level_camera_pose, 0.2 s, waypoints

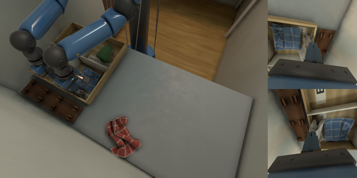R -416 585 298, 0 98 -19, 47 17 87, 2. L -311 583 241, -16 98 -11, -47 -17 -86, 2. Base. Camera 731, -4 93 37, 100 4 0
R396646325500598481547517587002 L422646310484598489453483414002 B500500500

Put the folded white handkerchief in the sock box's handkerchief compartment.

R396649325500598481547517587000 L423648311484598489453483414000
